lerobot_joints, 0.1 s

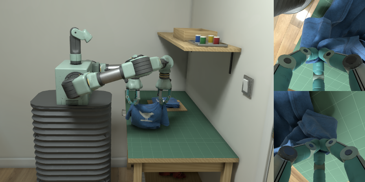R joints 112 15 -107 83 -98 100 -88, 533 -52 164, 0 0 -100, 50 -87 0, 0, tips 0 -5 147, 5 3 148, -10 6 146. L joints 92 2 -73 107 -132 134 117, 362 -61 164, -1 0 -100, 50 87 0, 2, tips 0 7 147, 7 -5 148, -10 -7 146. Torso joints 254. Base. Camera 272 -1563 672, 7 96 -28, 100 -6 3
{"right_j1.pos": 112.0, "right_j2.pos": 15.5, "right_j3.pos": -106.7, "right_j4.pos": 82.6, "right_j5.pos": -98.1, "right_j6.pos": 99.6, "right_j7.pos": -87.8, "right_grip.pos": 0, "right_thumb_x.pos": 0.0, "right_thumb_y.pos": -5.4, "right_thumb_z.pos": 147.3, "right_index_x.pos": 5.4, "right_index_y.pos": 3.0, "right_index_z.pos": 147.9, "right_middle_x.pos": -9.6, "right_middle_y.pos": 5.5, "right_middle_z.pos": 145.9, "left_j1.pos": 92.3, "left_j2.pos": 2.2, "left_j3.pos": -72.8, "left_j4.pos": 107.5, "left_j5.pos": -132.0, "left_j6.pos": 134.1, "left_j7.pos": 116.9, "left_grip.pos": 2, "left_thumb_x.pos": 0.0, "left_thumb_y.pos": 6.9, "left_thumb_z.pos": 147.4, "left_index_x.pos": 7.1, "left_index_y.pos": -5.3, "left_index_z.pos": 147.8, "left_middle_x.pos": -9.5, "left_middle_y.pos": -7.3, "left_middle_z.pos": 145.5, "t1.pos": 254.4, "forward.pos": 0.0, "left.pos": 0.0, "turn_left.pos": 0.0}

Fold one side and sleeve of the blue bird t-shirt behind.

{"right_j1.pos": 112.0, "right_j2.pos": 14.8, "right_j3.pos": -106.6, "right_j4.pos": 82.2, "right_j5.pos": -98.1, "right_j6.pos": 99.8, "right_j7.pos": -87.6, "right_grip.pos": 26, "right_thumb_x.pos": 0.0, "right_thumb_y.pos": 21.1, "right_thumb_z.pos": 128.0, "right_index_x.pos": -28.3, "right_index_y.pos": -16.4, "right_index_z.pos": 117.1, "right_middle_x.pos": 22.0, "right_middle_y.pos": -12.8, "right_middle_z.pos": 121.0, "left_j1.pos": 92.2, "left_j2.pos": 2.9, "left_j3.pos": -72.5, "left_j4.pos": 108.2, "left_j5.pos": -131.9, "left_j6.pos": 134.1, "left_j7.pos": 116.9, "left_grip.pos": 23, "left_thumb_x.pos": 0.0, "left_thumb_y.pos": -20.4, "left_thumb_z.pos": 129.0, "left_index_x.pos": -25.4, "left_index_y.pos": 15.2, "left_index_z.pos": 118.4, "left_middle_x.pos": 19.8, "left_middle_y.pos": 10.8, "left_middle_z.pos": 122.0, "t1.pos": 254.4, "forward.pos": -1.7, "left.pos": -49.6, "turn_left.pos": 0.0}
